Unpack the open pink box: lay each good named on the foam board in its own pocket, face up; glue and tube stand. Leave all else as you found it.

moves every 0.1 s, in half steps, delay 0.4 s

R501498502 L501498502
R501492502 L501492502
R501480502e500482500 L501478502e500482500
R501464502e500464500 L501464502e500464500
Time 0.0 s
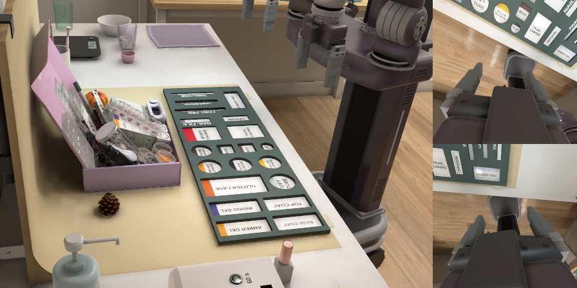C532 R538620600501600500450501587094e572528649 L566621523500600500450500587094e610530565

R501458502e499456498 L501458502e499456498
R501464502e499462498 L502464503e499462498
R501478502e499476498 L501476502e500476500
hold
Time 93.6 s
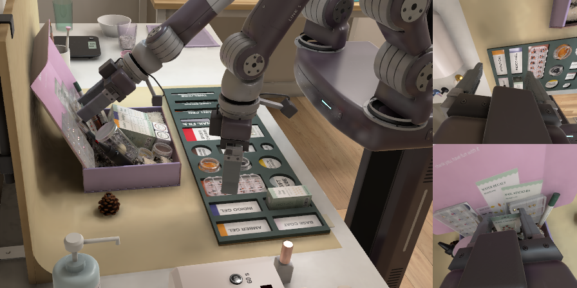C532 R438645503427565478480510597061e530571548 L517640446500600499507501600093e558530466

R510446515506502494500
R548452525511502488500
R583464534517502482500
R601478539519502475500
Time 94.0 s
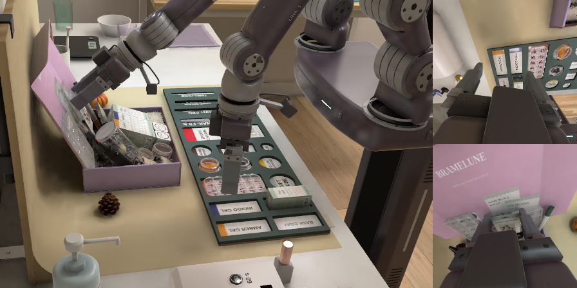C532 R434636503427565478480510597061e528565547 L517640446500600499507501600093e558530466

R602492537520502469500
R597500536521500467500
R593510534519498463500
R594518533515498458500
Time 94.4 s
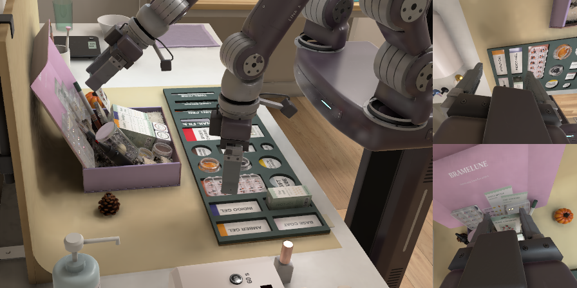C532 R445627509434573485482503598061e532550549 L517640447500600499507501600093e558530466

R599538532514498449500
R600560531511496444500
R594582529509496441500
R584594525507498442500
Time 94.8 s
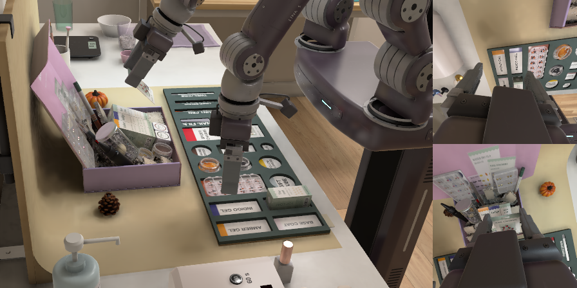C532 R465628516453588496481494598061e539538551 L517640446500600499507501600093e558530466

R575596522502500446500
R567590520500502454500
R549574515502502470500
R528556510501500487500
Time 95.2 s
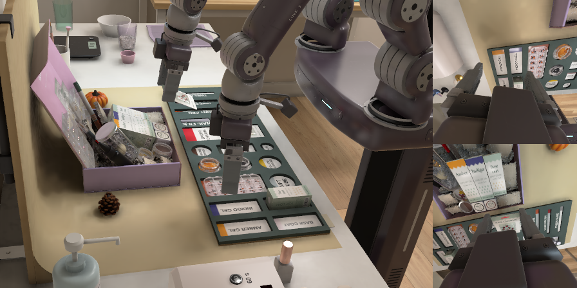C532 R484641522489599503476495597061e536538550 L517640447500600499507501600093e558530466

R512530504499500496500
hold
R501500502
hold
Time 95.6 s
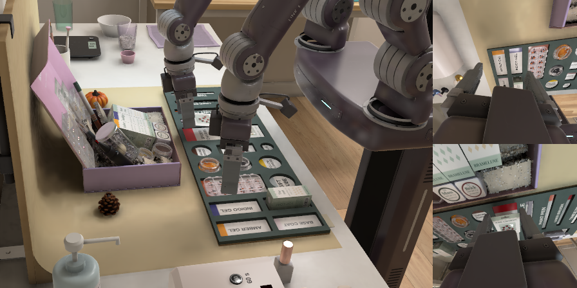C532 R495657525516599504476500597061e526549547 L517640447500600499507501600093e558530466

R501500502
R501510502499500503500
R503522501
R503524501498500501500
R500520500498500501512
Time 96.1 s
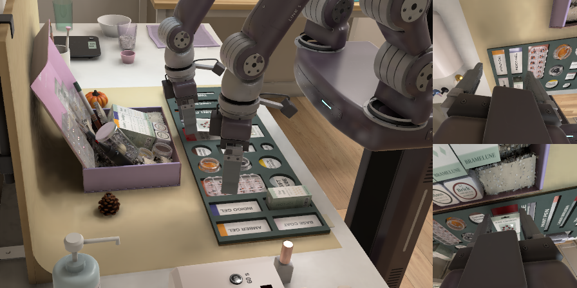C532 R497661526518598504476500597061e525552546 L517640447500600499507501600093e558530466

R501510502
hold
hold
hold
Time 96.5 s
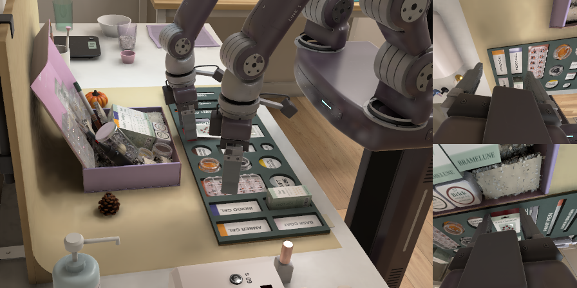C532 R497666526517598504476501597061e524554546 L517640446500600499507501600093e558530466

hold
R500488500 L483498526498512504500
R496474505 L464498553497524507500
R491458530499494503500 L447498579495538511500
R489446558496488505500 L435498594494548513500
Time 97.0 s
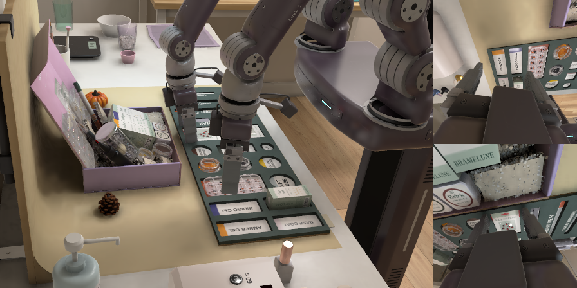C532 R497667526517599504476501597073e523555546 L517640447500600499507501600093e558530466

R485446585496484508500 L431498602493556514500
R482452606495478511500 L431498602490558514500
R480454614496476512500 L432498596487560513500
R480454614496474512500 L434498592487560513500
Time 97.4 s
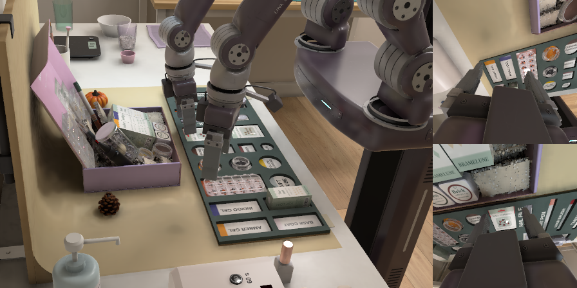C532 R495660529515599503473501596073e525551548 L508640458494600496527505596093e556530472

R484456612498478511500 L436498591487560513500
R485458607499482510500 L434498595487558513500
R486464591502486506500 L431498599487554513500
R491472569502492503500 L429498603489548512500
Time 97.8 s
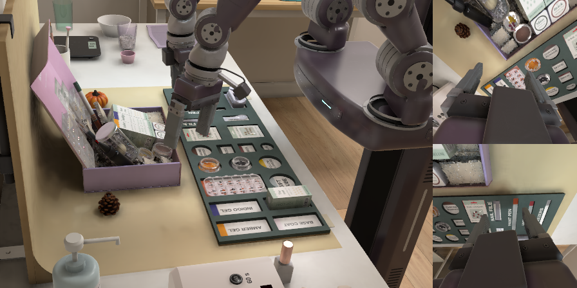C532 R491650551507600500459503591073e529541562 L493640478484598492563516576093e551532483

R495484539501496502500 L428498604489540509500
L430502597491530508500
L444512571494520506500
L461522543498512504500
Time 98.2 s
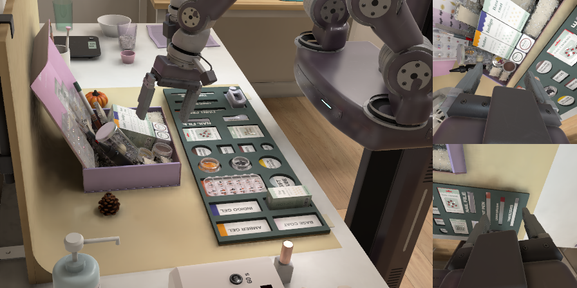C532 R487643571501600499448501585073e534535574 L479640498472596492585529543093e546537494

L479516519499506503500
hold
hold
hold
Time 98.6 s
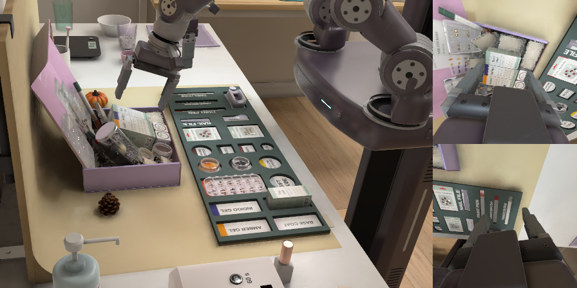C532 R487641574500600499447501585073e535534576 L465642516467594491591534524093e540547504

hold
hold
R502498496
hold
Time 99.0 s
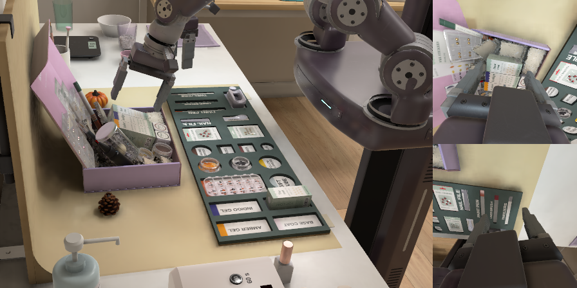C532 R487641574500600499447501585073e535534576 L464643517466594492591535523093e538550506

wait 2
L499504496508504502500
L497510495518506505500
R501496497 L493520493518506505500
L489528495512504504500
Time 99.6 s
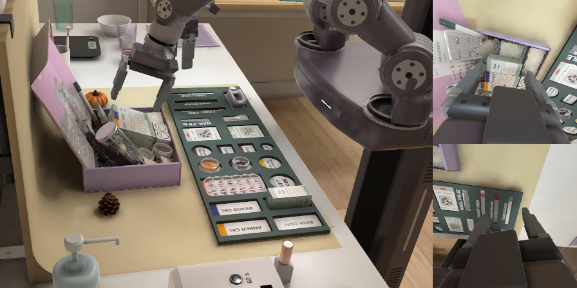C532 R487641574500600499447501585073e535534576 L464643517466594492591535523093e538550506

R502498499 L489528498507502503500
L493522500
L498512501
hold
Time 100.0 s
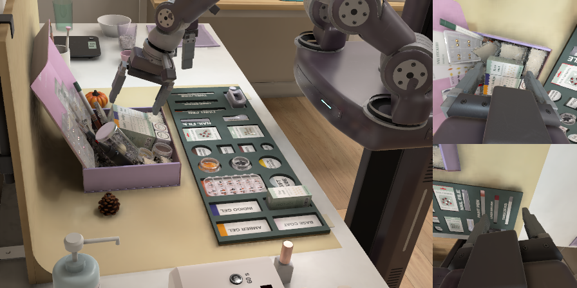C532 R487641574500600499447501585073e535534576 L463645517464593500591535523093e537550503

hold
L502498499500500500497
L502498499
L502498499500500500497
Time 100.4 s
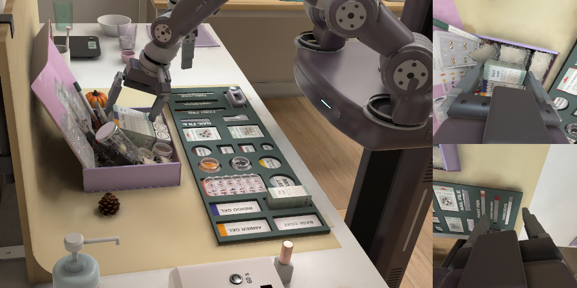C532 R486641574500600499447501585073e535534576 L460651517463593504591535523093e534554502

hold
L502498499500500500497
hold
L503498498500500500497
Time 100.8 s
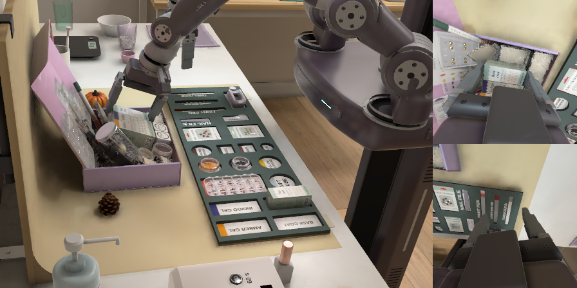C532 R487641574500600499447501585073e535534576 L460651517463593504591535523090e534554502

hold
hold
hold
L508480502
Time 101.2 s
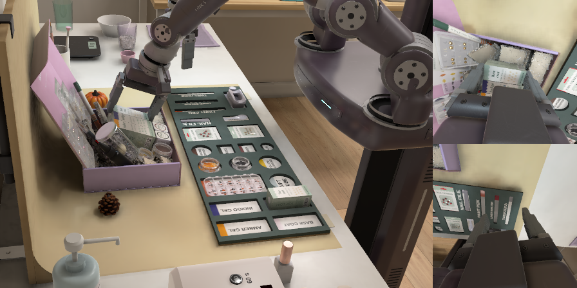C532 R487641574500600499447501585073e535534576 L460651517463593504591535523086e534554502

L514462503
L519448504
L524446500
L544452483502500496500
L565462461503500493500
L582476440503500491500
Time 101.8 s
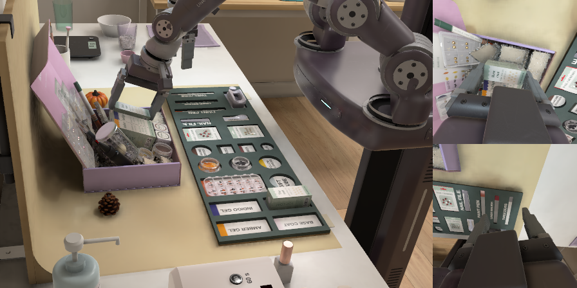C532 R486641574500600499447501585073e535534576 L462647517463593504591535523085e536551502

L594488428502500489500
L599496424502500489500
L600498423503500486500
L599498422503500486500
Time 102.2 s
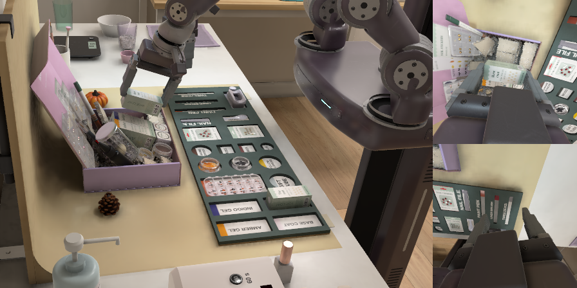C532 R486641574501600499447501585073e535534576 L470638514465593505591533523085e543541499

L597500423503500486500
L600500423502500484500
L600500423503500483500
L600504423503500483500
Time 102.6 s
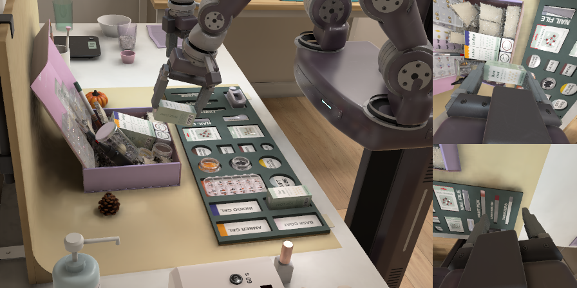C532 R487641574500600499447501585073e535534576 L490636499472596508594526524085e553531490

L599508424502500484500
L600518426502500484500e519492461
L597526425501500487500
L594538428501500490500
